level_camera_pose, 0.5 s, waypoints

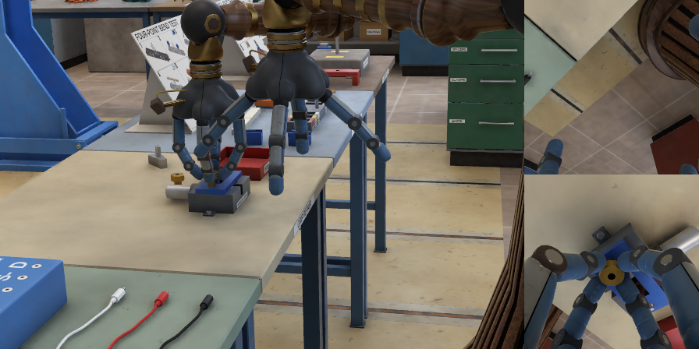R -115 470 1602, 0 100 0, 12 0 99, 24, tips 0 -22 179, 22 1 180, -1 22 180, -22 -1 180. L 31 381 1324, 0 100 0, 22 0 98, 195, tips 0 110 179, 146 0 157, 0 -110 179, -146 0 157. Base. Camera 1352, -1 29 96, 100 4 0
R471618651500600500512500599024t500500500i500500500m500500500r500500500 L508595581500600500522500598195t500500500i500500500m500500500r500500500 B500500500

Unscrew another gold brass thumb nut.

R471618651499600500425499566006t500513494i484499490m500482491r518501491
